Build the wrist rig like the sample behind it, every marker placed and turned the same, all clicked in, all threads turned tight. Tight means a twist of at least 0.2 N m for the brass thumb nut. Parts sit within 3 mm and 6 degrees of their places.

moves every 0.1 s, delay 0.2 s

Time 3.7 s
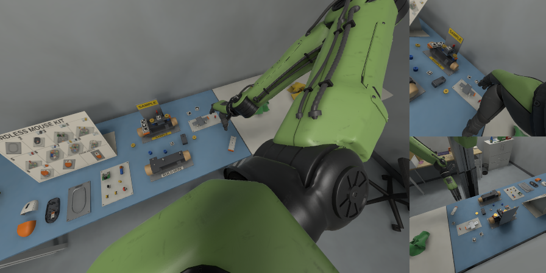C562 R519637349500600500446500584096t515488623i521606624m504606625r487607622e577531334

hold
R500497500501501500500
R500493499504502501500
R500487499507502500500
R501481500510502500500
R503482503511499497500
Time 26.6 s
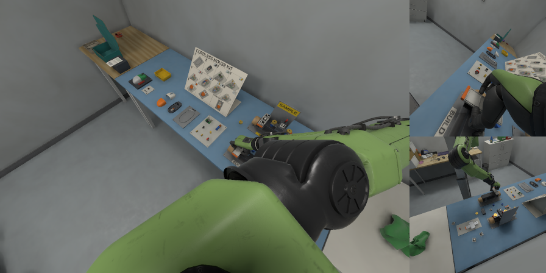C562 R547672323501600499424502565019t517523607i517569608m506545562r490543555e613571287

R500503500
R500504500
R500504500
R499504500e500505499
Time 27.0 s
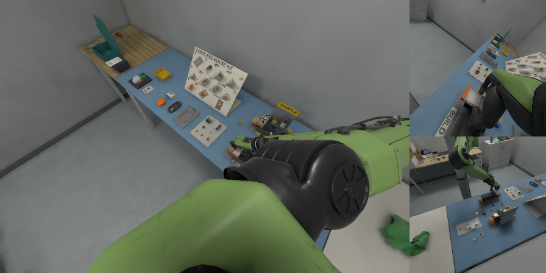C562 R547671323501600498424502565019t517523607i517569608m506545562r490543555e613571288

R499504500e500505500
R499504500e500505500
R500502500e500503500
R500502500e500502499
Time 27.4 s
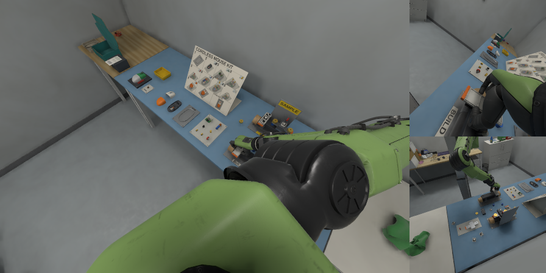C562 R547671323501600498424502565019t517523607i517569608m506545562r490543555e613571288

Rt500508497
hold
hold
hold
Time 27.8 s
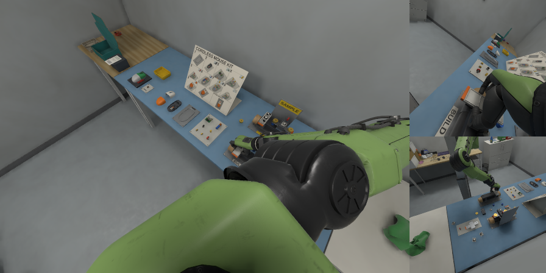C562 R547671323501600499424502565019t517523607i517569608m506545562r490543555e613571288

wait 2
Rt500504499i501496499
Rt501500500i500499500
Rt500498500i500501500
Rt500497500i500503500
Rt499496500i499504500
Rt499495500i499506500m500499503r500499503
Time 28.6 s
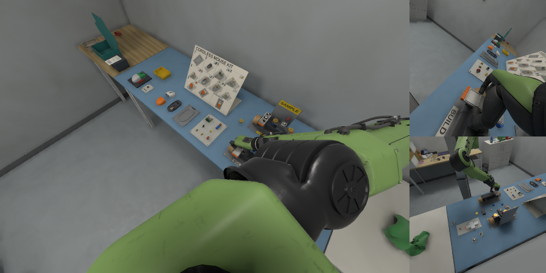C562 R547671323501600499424502565020t517522607i517570608m506545562r490543555e613571288

Rt499497500m500499507r500499505
Ri500503499m500499508r500499506
Rt500500499m500500506r500499506
Rm500500505r500499505
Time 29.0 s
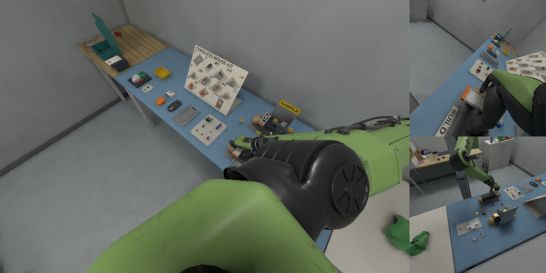C562 R547671323501600499424502565028t516517607i516576608m506544567r490542559e613571288

R500498500500500498500r500499504
R500494500499499496500r500499502
R498490500498500493500m500500501
R497486500499504490500
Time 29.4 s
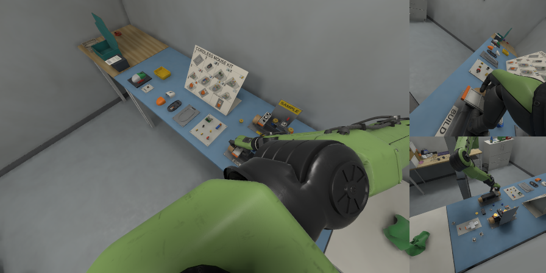C562 R547671323503600498424503565028t516517606i516577607m506543574r490541565e613570290

R497482501500508489500
R498478500502511489500
R499477506504511490500
R500479518507509492500
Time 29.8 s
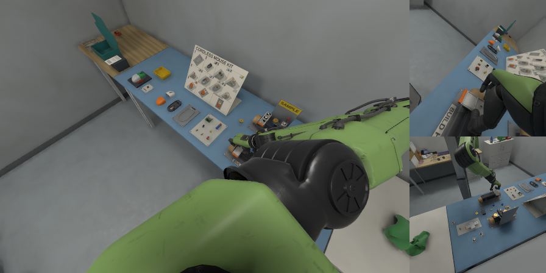C562 R546665323516599497430514570028t516517606i516577607m506543574r490540566e610563300

R503488533509503495500
R506502544508495499500
R509510551507488501500
R512510553506485502500
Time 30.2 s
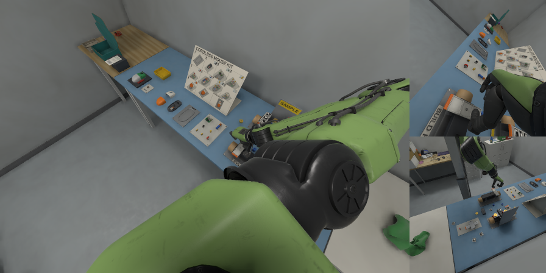C562 R547658330525597503439513578028t516517606i516577607m506543574r490540566e607560306

R514505553507485503500
R517500552507485503500
R520496551508485503500
R522492549509485503500
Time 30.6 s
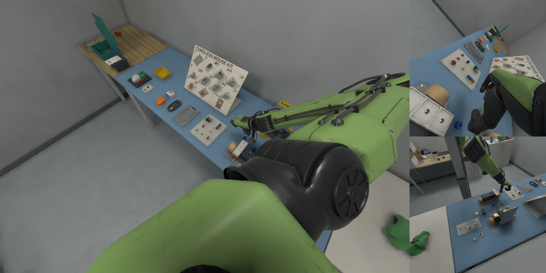C562 R551661352521596516425505566028t516517606i516577607m506543574r490540566e606559307

R525487547509485503500
R527482544510485502500
R529478541511485502500
R530474537511486502500
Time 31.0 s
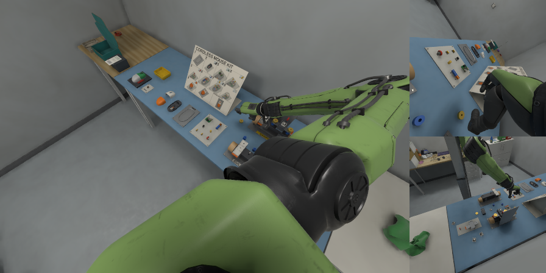C562 R561658373512594531412495548028t516517606i516577607m506543574r490540566e606560308

R533470532511486502500
R534466528512485501500
R535464522513486501500
R536462517513486502500
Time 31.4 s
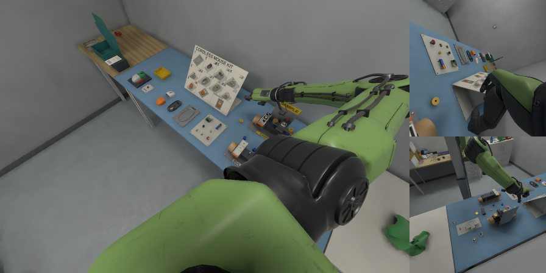C562 R575645391499587548404486524028t516517606i516577607m506543574r490540566e605560309

R536460510513487502500
R536458505514487501500
R532460500513488501500
R525468496511490501500
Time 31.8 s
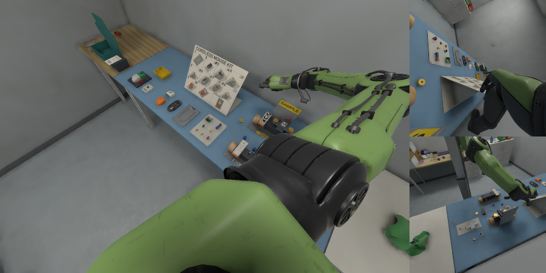C562 R588631398488578561402481504028t516517606i516577607m506543574r490540566e605560309

R519475495508493501500
R514481495506495501500
R509487496504496500500
R504494498502498500500
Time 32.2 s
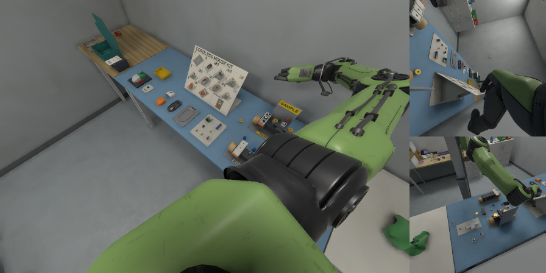C562 R599617397477567570403481487028t516517606i516577607m506543574r490540566e604561310

hold
hold
hold
hold
